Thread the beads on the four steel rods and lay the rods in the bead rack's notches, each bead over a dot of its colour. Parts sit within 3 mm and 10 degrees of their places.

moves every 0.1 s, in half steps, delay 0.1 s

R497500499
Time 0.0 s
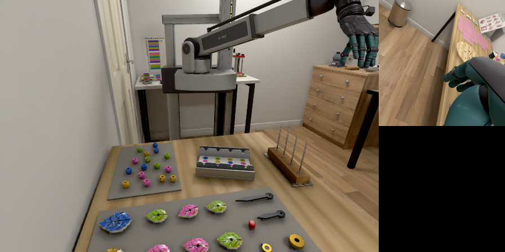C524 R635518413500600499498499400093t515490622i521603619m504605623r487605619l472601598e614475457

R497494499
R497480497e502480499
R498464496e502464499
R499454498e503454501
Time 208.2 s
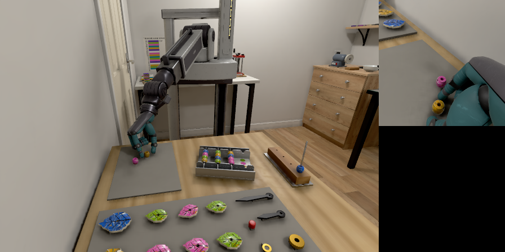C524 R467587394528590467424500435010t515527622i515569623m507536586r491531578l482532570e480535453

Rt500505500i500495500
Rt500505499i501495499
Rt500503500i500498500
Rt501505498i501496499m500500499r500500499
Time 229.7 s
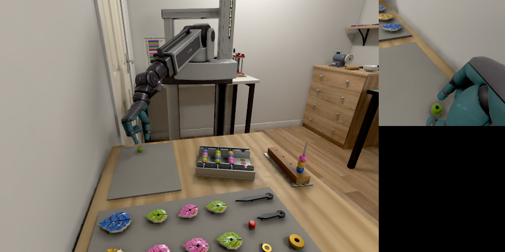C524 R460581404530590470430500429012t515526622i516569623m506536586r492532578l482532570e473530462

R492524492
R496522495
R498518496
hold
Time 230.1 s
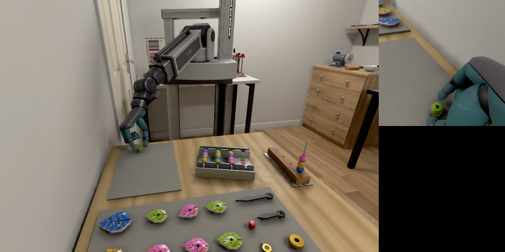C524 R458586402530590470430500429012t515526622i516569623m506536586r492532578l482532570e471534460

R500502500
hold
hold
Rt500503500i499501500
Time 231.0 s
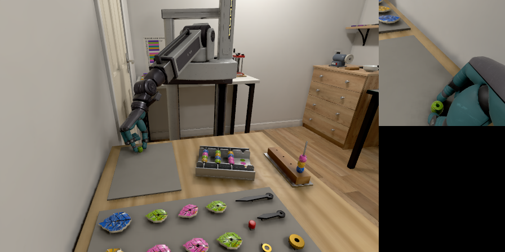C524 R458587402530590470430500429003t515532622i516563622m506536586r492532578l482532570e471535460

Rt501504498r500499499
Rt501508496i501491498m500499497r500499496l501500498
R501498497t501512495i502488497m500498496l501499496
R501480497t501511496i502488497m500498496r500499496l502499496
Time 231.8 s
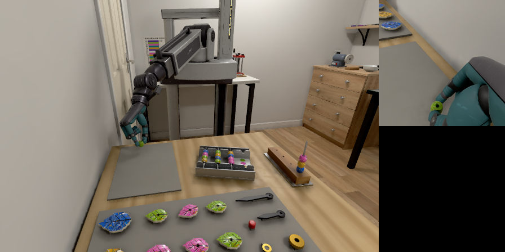C524 R461580401531591471429502429000t515534621i516561622m506533580r492530573l484531564e473529459

R585466470511506491500m500499496r500499496l500500497
R593472469511506491500m500499496r500499496l500500498
R595476468512508493500m500499496r500499496l500500498
R595478468511510495500m500500496r500500496l500501498
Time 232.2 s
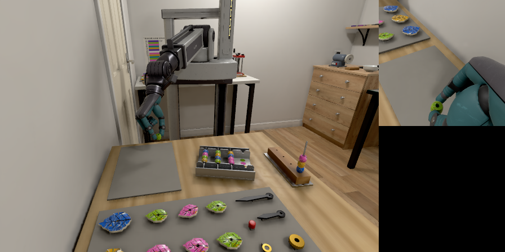C524 R479572395536590477427512433000t515534621i516561622m507532575r492529568l484530559e486520452

R595478468510512498500
R593478469508514499500
R595478468506514499500m500500498r500500497
R596480470505514502500
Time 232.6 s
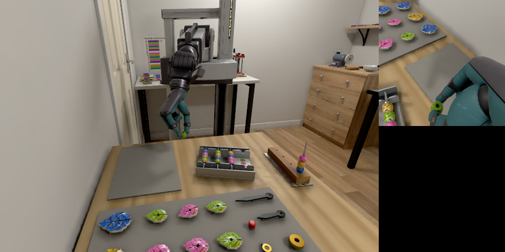C524 R500566389535592480421518441000t515534621i516561622m507532572r492529565l483531557e505514442

R597478471503516503500
R595480472500518504500
R596480470498518505500
R596480470498520505500
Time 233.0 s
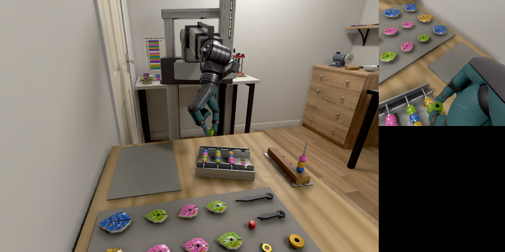C524 R521562383530593478414516452000t515534621i516561622m507532570r492529564l483531556e526510435

R597482471496520506500
R597484473494520507500
R597484471492520506500
R597486471490520507500
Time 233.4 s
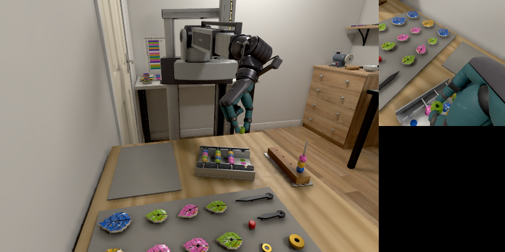C524 R546557375520593470406509467000t515534621i516561622m507532570r492529564l483531556e556508426

R597488471490520507500
R593488473489518505500
R585490474491516504500
R573494477494512502500
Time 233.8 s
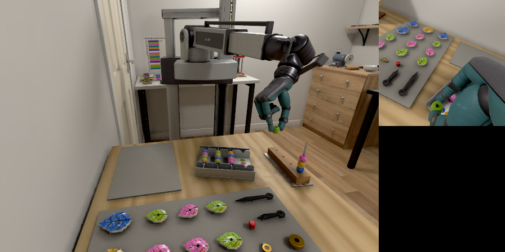C524 R564554370511591461402503480000t515534621i516561622m507532570r492529564l483531556e574508421

R557496482496510502500
R540498487496506502500
R525500492498504501500
R511500495
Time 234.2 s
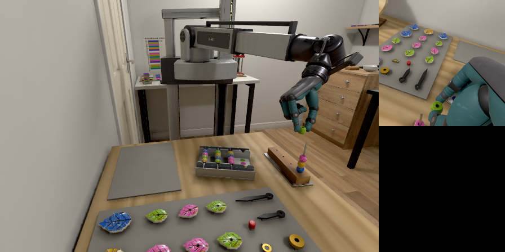C524 R577553366506590457401500488000t515534621i516561622m507532570r492529564l483531556e589509416

hold
hold
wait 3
R496500500
hold
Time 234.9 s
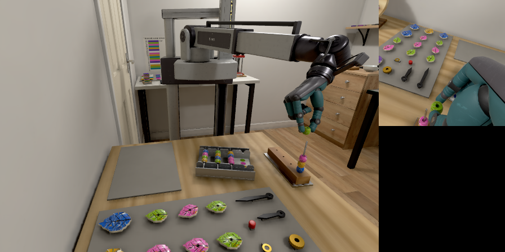C524 R579553365505590457401500488000t515534621i516561622m507532570r492529564l483531556e591509415

hold
hold
R498504486
R498508475
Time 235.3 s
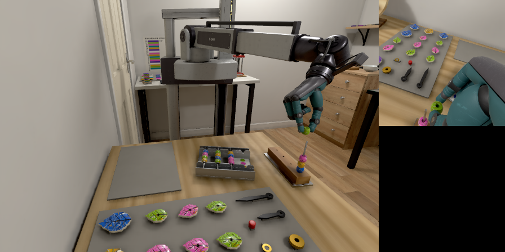C524 R579553365505590457401500488000t515534621i516561622m507532570r492529564l483531556e591509415

R497514477
R497518488
R498520496
R497524499
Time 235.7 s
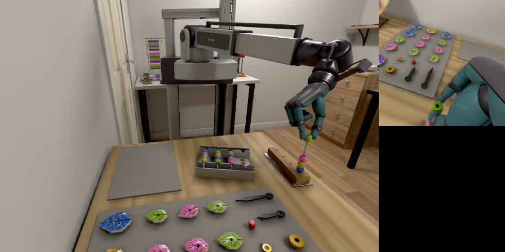C524 R579557361505590457401500489000t515534621i516561622m507532570r492529564l483531556e591511411

R497534499
R499542498
R500538500
R498528501
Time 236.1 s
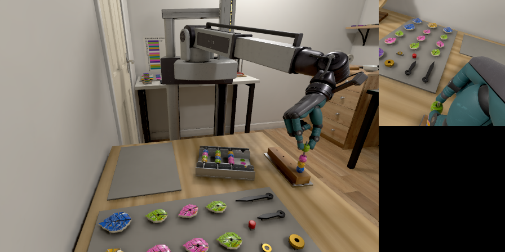C524 R579565361505590457401500488000t515534621i516561622m507532570r492529564l483531556e591518411

hold
R497502499
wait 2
Rt501509498i501491498
Rt500498501i501504501m499502512r499500500
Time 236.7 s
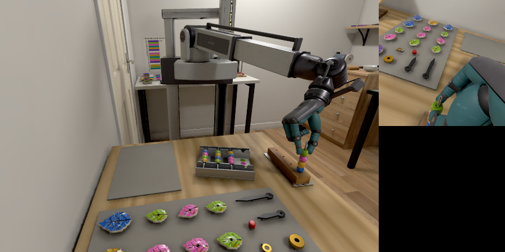C524 R579567361505590457401500488000t515534621i516561622m507532570r492529564l483531556e591521411

Rt499480503i501521501m498518537r499500503l500500502
Rt499466502i503535499m498547550r499501509l500500506
Rt500462499i505534496m500567537l500501508
Rt500474497i505521496l500500507
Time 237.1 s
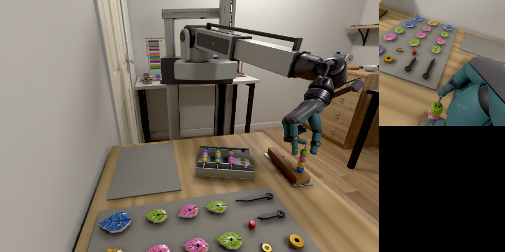C524 R579567361505590457401500488035t514516625i517581623m505550608r492529568l483531559e591521411

Rt500488497i505510497m502528501r500501503
Rt500496499m501511499r500501503l500500502
Rr500501503l500501502
R499488498t500503500i500498501m500496500r500501503l500501505
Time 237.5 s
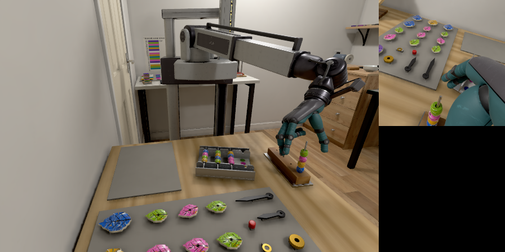C524 R579567361505590457401500488093t515490622i524603619m506603623r491530575l482531566e591521411

R499468498t500507500i500494502m500491500
R500454500501498502500t500510500i500491503m500489500
R499452498504494505500t500511500i500492502m500490500
R499464498506490508500t500511500i500492502m500490500
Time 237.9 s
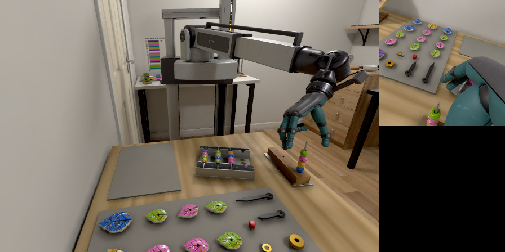C524 R579561361505590457401500488085t515497622i524598621m506596623r491531578l482532570e591516411

R499480498505486511500t500511500i500492502m500489500
R501490497508482514500t500509500i500490501m500489500
R500494496511478519500t500507500i500490501m500489500
R500494496511476521500t500506500i500490500m500489500
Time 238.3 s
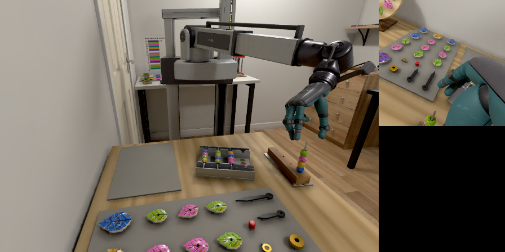C524 R579556361502593462403492477059t515510622i524587623m506583623r491531578l482532570e592511412

R501496497511474521500t500505500i500492500m500494500
R501498497512474523500t500506500m500494500
R501500497515476524500t500507500i500494500
R501500497515476524500t500508500i500493500
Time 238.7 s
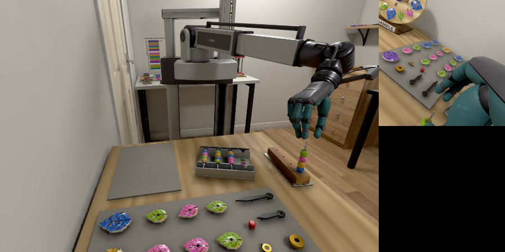C524 R579555361492595470412479458042t515517622i524576623m506572623r491531578l482532570e593512412

R501498497513476525500t500497499m500498499
R501498497513476525500t500503499i500494499m500496499r500500498l500500499
R501500497515476524500t500502500i500499500m500499500r500500499l500501501
R502500499515478524500m500501500
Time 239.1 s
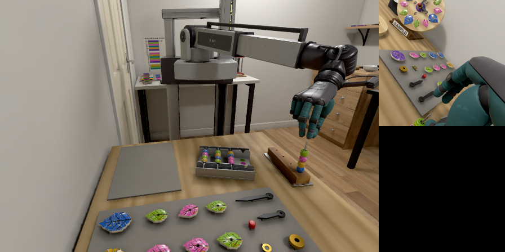C524 R579555361478595478426469440032t515521622i524568623m506568623r491531578l482532570e595514413

R504500498513478525500t500501500i500501500m500501500
R503500497514478527500t500502500i500501500m500501500l500500501
R501500497516480526500
R502502499516480526500
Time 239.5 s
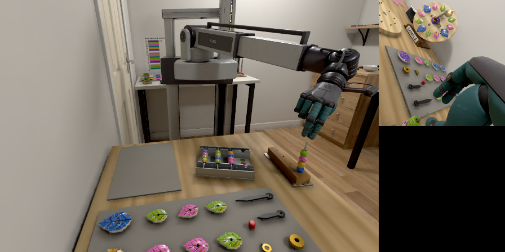C524 R580555361463591483444463425029t515524622i524569623m506569623r491532578l482532570e598516413

R502502499514480527500
R502502499514480527500
R502502499516480528500
R502502499516480528500
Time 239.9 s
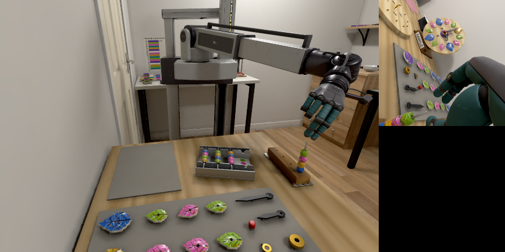C524 R580555361447584486464463414028t515526622i524569623m506569623r491532578l482532570e600519414

R502502499516482528500
R502502499514482529500
R502502499514482529500
R500504500516484528500
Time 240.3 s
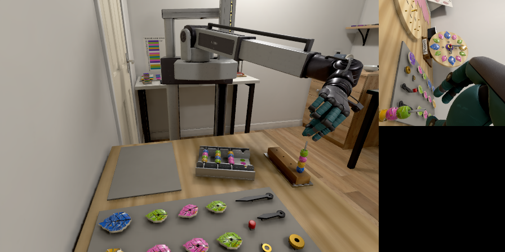C524 R580555361431571487485469406028t515526622i524569623m506569623r491532578l482532570e602522415

R499504498516484528500
R500502500514484529500
R500502500515484530500
R502504499515486530500
